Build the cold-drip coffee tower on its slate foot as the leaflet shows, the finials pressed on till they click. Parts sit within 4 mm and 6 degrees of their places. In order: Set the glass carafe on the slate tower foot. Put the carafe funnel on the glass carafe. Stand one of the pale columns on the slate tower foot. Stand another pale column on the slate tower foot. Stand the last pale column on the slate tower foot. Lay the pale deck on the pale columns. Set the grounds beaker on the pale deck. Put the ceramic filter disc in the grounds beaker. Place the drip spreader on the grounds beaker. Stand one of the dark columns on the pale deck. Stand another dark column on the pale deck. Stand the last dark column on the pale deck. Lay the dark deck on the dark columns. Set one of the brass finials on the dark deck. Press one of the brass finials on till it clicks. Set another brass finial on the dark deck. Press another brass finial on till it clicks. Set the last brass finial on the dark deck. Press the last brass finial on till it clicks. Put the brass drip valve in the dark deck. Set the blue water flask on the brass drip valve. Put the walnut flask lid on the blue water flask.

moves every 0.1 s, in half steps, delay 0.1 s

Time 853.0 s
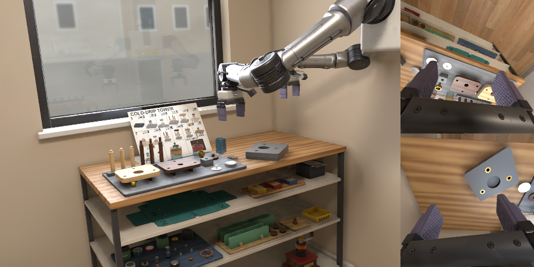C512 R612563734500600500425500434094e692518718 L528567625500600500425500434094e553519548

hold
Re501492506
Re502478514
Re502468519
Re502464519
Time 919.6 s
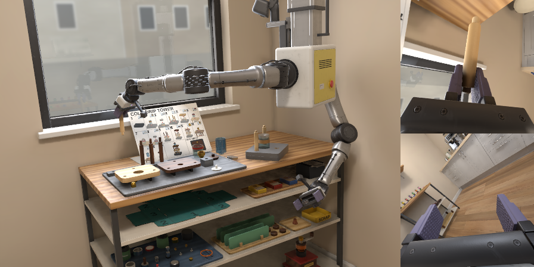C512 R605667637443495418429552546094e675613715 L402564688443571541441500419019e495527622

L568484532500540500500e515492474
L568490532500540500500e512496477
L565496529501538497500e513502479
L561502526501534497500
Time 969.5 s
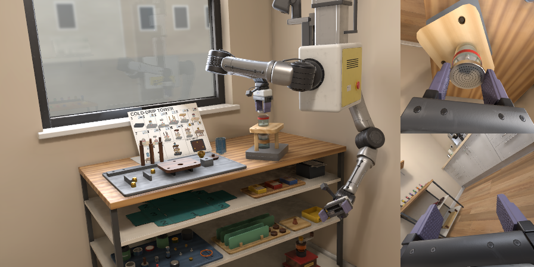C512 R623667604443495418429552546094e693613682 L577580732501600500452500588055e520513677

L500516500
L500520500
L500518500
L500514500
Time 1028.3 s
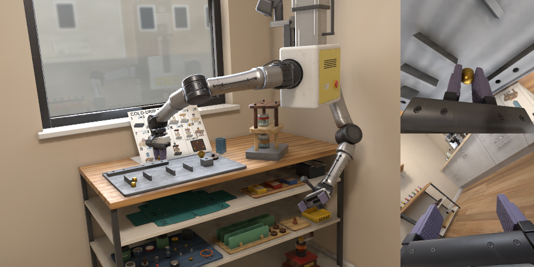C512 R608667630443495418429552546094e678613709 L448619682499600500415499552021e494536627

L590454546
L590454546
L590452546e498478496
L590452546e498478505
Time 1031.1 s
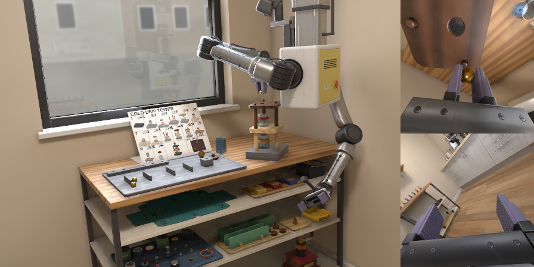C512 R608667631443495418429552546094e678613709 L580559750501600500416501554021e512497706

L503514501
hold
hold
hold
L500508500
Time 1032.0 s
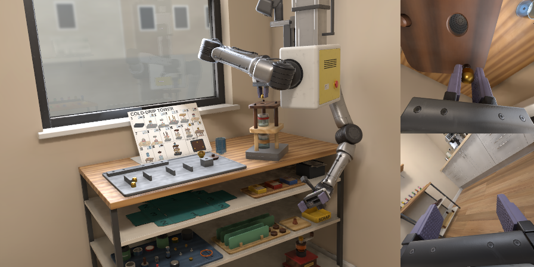C512 R608667631443495418429552546094e678613709 L581565750500600500416500554021e513500709

L500518500
hold
hold
hold
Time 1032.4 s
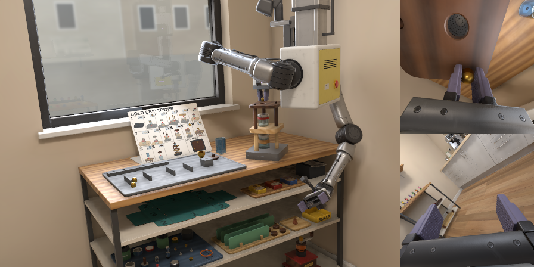C512 R608667631443495418429552546094e678613709 L581568750500600500416500554021e513501709

L500502500500500500510
L500502500500500500508
hold
hold
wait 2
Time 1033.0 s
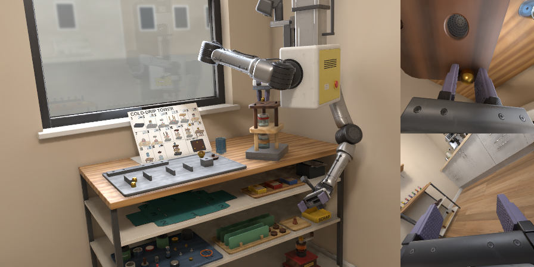C512 R608667630443495418429552546094e678613709 L581568750500600500416500554029e513502709

L500496500
L500492500
L498484501
L498476501
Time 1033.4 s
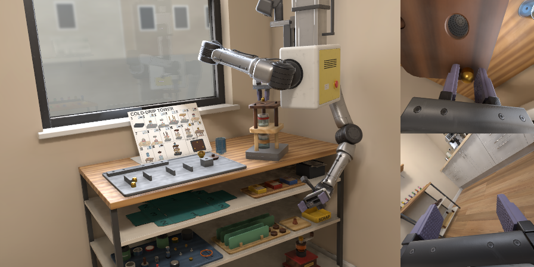C512 R608667631443495418429552546094e678613709 L581567750500600500416500554029e513501709

L499476498
L497484497
L497490497
hold
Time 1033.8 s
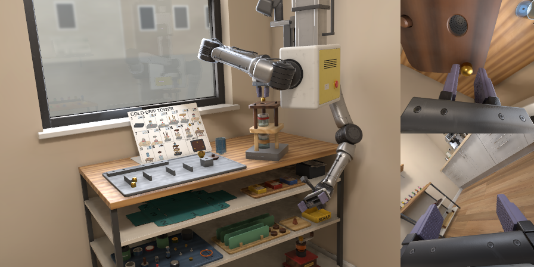C512 R608667631443495418429552546094e678613709 L580563750500600500416500554029e512499708

hold
L500502500500500500471
hold
L500500500
hold
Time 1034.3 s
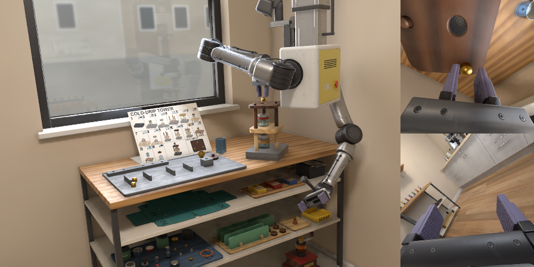C512 R608667631443495418429552546094e678613709 L580562749500600500416500554029e512499707

hold
hold
hold
hold
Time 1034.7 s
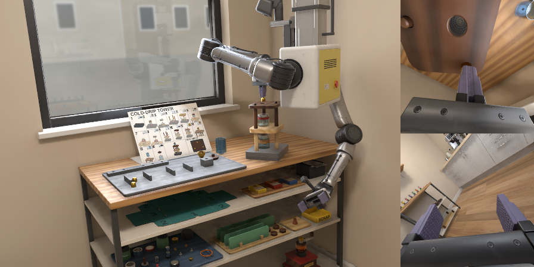C512 R608667631443495418429552546094e678613709 L580562749500600500416500554000e512499707

hold
L500504500
L500508500
L500512500
L500514500
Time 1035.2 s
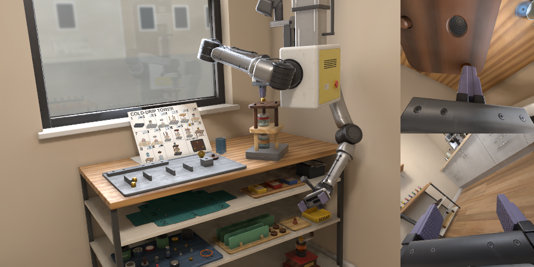C512 R608667631443495418429552546094e678613709 L580563749500600500416500554000e512499707

L501520497
L500526496
L500528496498500501500
L500530496
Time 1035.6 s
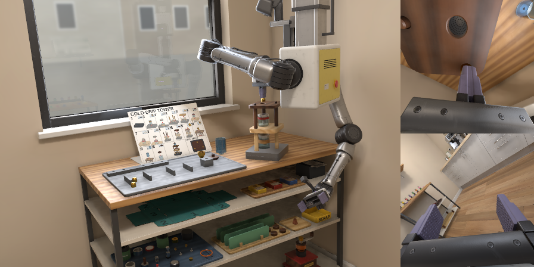C512 R608667631443495418429552546094e678613709 L580564750500600501416500554000e512500708

L500532496
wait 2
L502522495
L500510496e503496501
L498488496
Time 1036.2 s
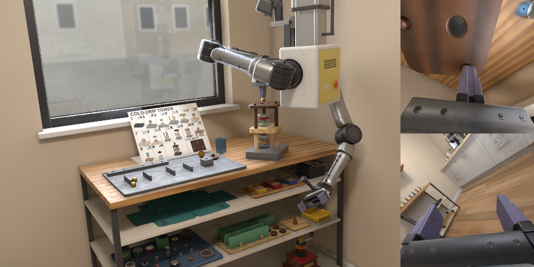C512 R608667631443495418429552546094e678613709 L580564749500600500416500554000e512500708

L493466494500500500539
L477458488502496499500
L456470478502492499500
L436492469502490499500
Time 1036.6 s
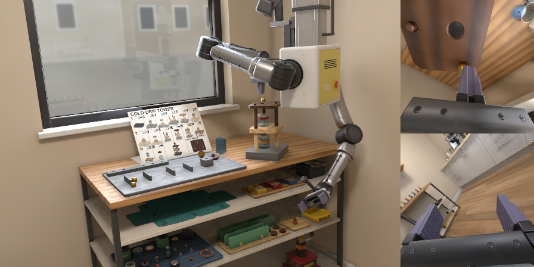C512 R608667631443495418429552546094e679613709 L576557747500600501415500552000e511496703

L428508464504490498500
L436514467504490498500
L449514472504492498500
L455516476502494499500e477512447
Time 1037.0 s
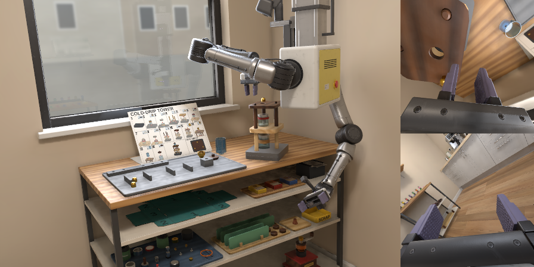C512 R608666630443495418429552546094e679613709 L562559740501600503411500546035e501499688

L453518477502492499500e479514446
L444520472502490499500e477520436
L437524466504490498500e473530422
L425530458504488498500e475532406
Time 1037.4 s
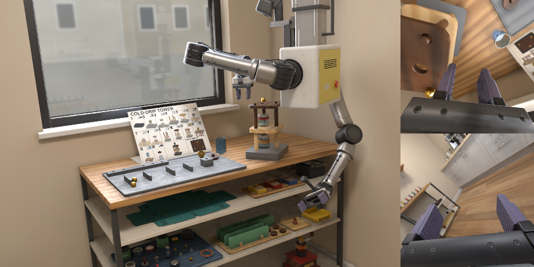C512 R608666631443495418429552546094e678613709 L549563733502600506408500539039e495504670

L417534453506486498500e479538391
L413534450506486498500e488536387
L412534449506486498500
L412534449504486498500
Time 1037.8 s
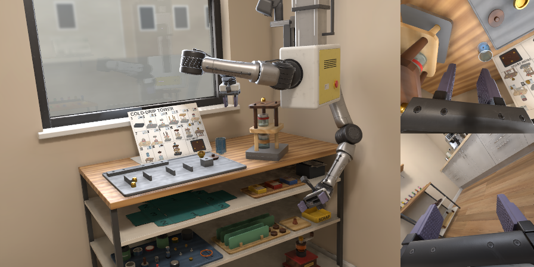C512 R608667631443495418429552546094e678613709 L531571723504599510404501529039e492512646

L413534446504484500500
L415534445506484499500
L415536445506484499500
L415536445506484499500
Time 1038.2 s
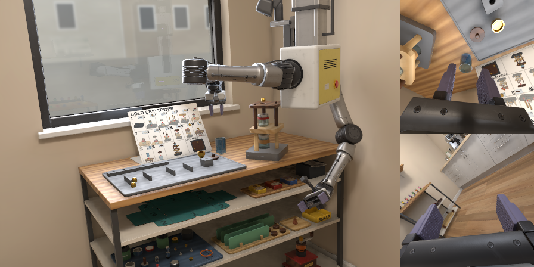C512 R608667631443495418429552546094e678613709 L514577712504599514402501520039e494519629

L417536444504484500500e528522423
L418536442504486500500e530518433
L417536440506484499500e530518439
L419536439506484499500
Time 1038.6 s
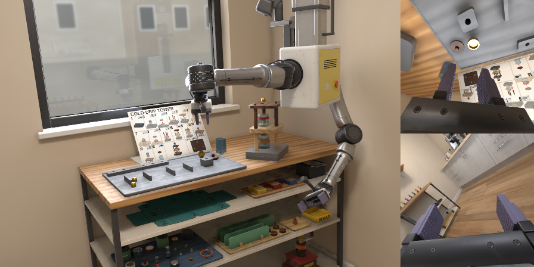C512 R608667631443495418429552546094e678613709 L496585700502598519400501508039e500525613

L419536439507484501500
L421538438505484502500
L421536438504484500500
L423536437506484499500
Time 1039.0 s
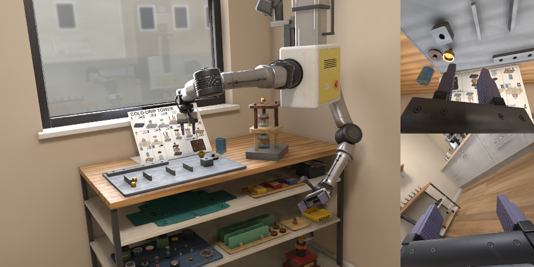C512 R608666630443495418429552546094e678613709 L477594685500597524400501495039e507529600

L422536436507484501500
L424538435505484502500
L425538432505482502500
L425538432507482501500
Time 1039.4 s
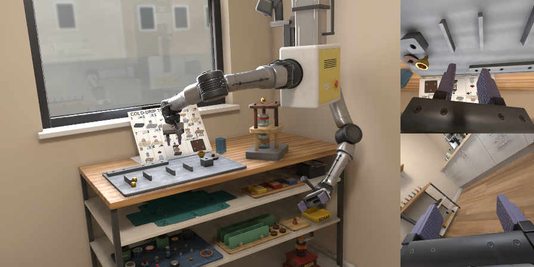C512 R608667631443495418429552546094e678613709 L460603670496596528402501482039e510532597

L425538432507484501500
L427538431506484504500e493504505
L429538431506482504500
L429536431505482502500
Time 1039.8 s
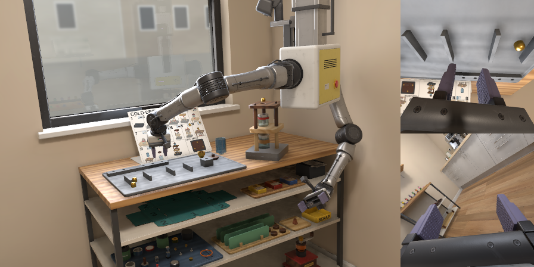C512 R608667631443495418429552546094e678613709 L446610657491594532404501472039e510533597

L430538430505484502500
L431538432506484504500
L437536434506484504500
L450530445503486503500
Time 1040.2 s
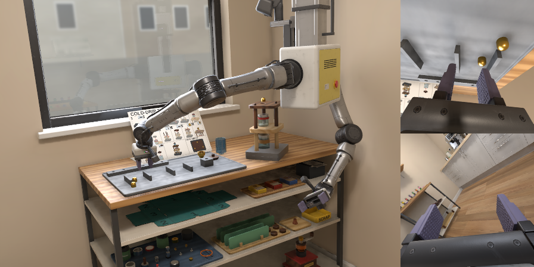C512 R608667631443495418429552546094e678613709 L431618642486593535408501460039e507537602

L462524458503490501500
L469518468503492501500
L475516474503494501500
L485510485501496502500
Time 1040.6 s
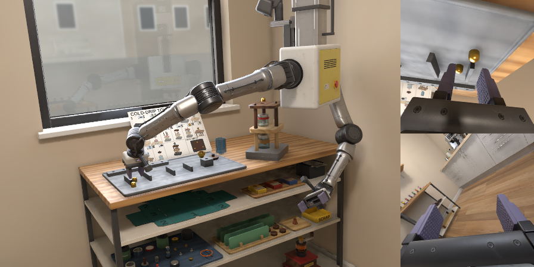C512 R608667631443495418429552546094e678613709 L422623632482591536412501453039e503544609

hold
hold
hold
L500506504
L497516508e492506517
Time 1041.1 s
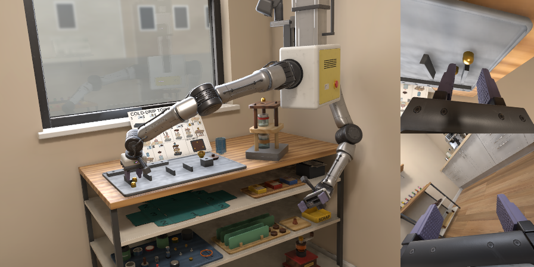C512 R608667630443495418429552546094e678613709 L421624631481591536412501452039e503545610

L493530514
L491536519
L494534516
L495522509
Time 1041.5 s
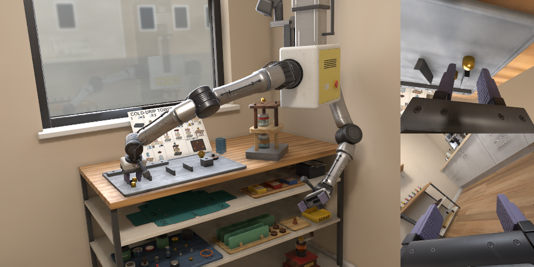C512 R608667631443495418429552546094e678613709 L420629634481591536412501452039e501548615

L499512503
hold
hold
L499498498498500501461
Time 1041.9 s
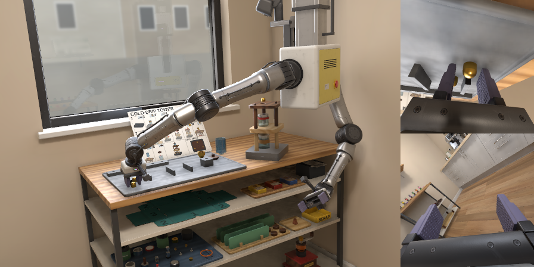C512 R608667630443495418429552546094e678613709 L420632635481591536412501452039e500551618

hold
hold
hold
hold
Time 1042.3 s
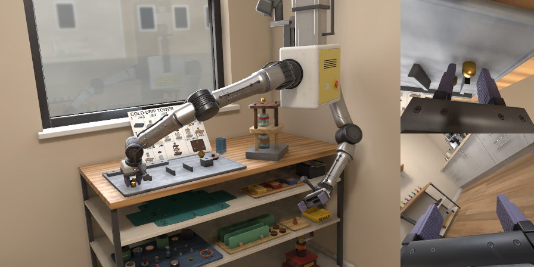C512 R608667630443495418429552546094e678613709 L419632635481592535412500452039e500551618

hold
hold
hold
hold
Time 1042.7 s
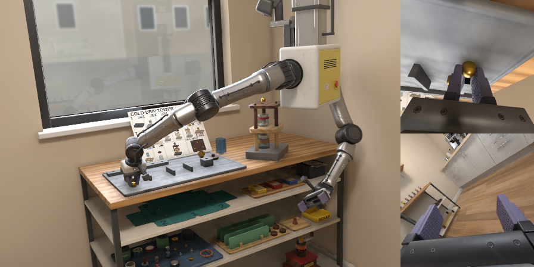C512 R608667631443495418429552546094e678613709 L419632635481592535412500452020e500551618

hold
L500490500
L501478502
L509462505500506500500
L521450513502512499500
L541448524502522499500
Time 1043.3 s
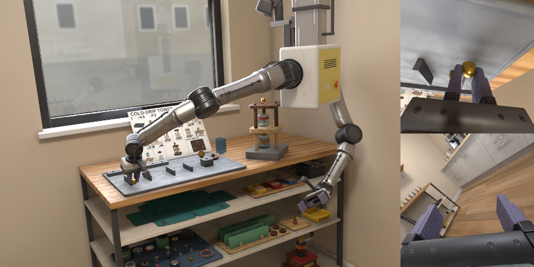C512 R608667631443495418429552546094e678613709 L420628636481592535411500454020e501547614

L558452534500532500500
L567458539500538500500
L569464540502538499500
L570466542502540499500
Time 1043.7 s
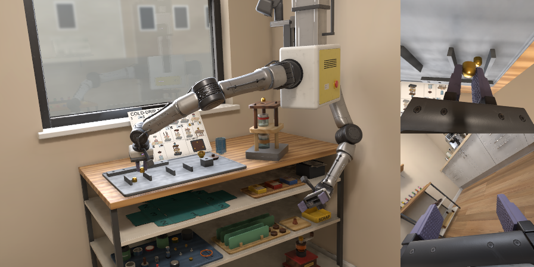C512 R608667630443495418429552546094e678613709 L433616643490591539403500477020e508537600

L570468542502540499500
L569468540502538499500
L569468540500538500500
L569468540499540498500
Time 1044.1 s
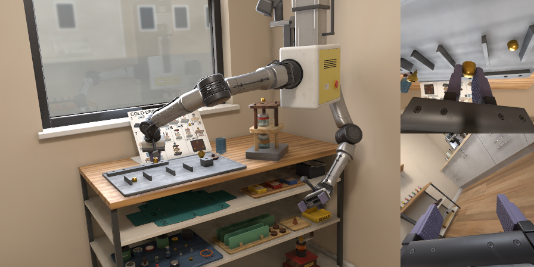C512 R608667631443495418429552546094e678613709 L447610651501591541400500502020e511535595

L569470540499540498500
L569470538502540499500
L569468538502538499500
L569468538499538498500
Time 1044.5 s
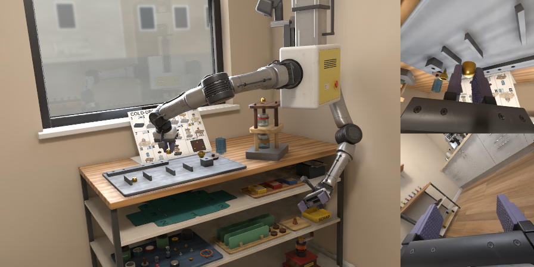C512 R608667631443495418429552546094e678613709 L462603659512591539405500531020e515533592

L569468540499538498500
L569468538502538499500
L569468538502538499500
L569470538500538500500
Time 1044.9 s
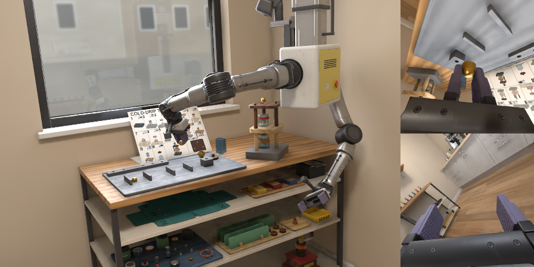C512 R608667631443495418429552546094e678613709 L479595668524591533420500559020e515532590

L567468539500538500500
Re500500500 L566468537501540497500e487490514
L568468536501538497500
L568468536500538500500
